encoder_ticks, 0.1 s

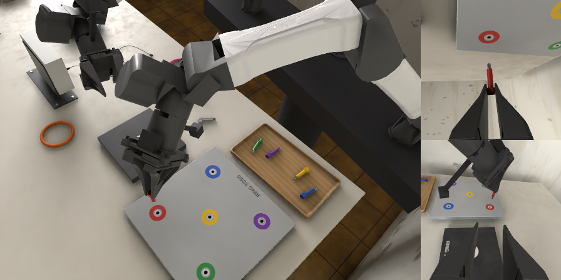R joints 8 64 45 44 24 114, 606 -54 968, 7 93 -37, 100 -4 9, 36. L joints 23 51 57 36 129 41, 628 156 902, 66 41 -63, -52 85 2, 11. Camera 687 411 1406, -34 -48 -81, -85 53 4
2135,2773,2558,2550,2326,3344,36,2304,2634,2695,2462,3516,2510,11

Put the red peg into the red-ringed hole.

2127,2795,2517,2567,2323,3341,36,2309,2637,2714,2441,3546,2542,9
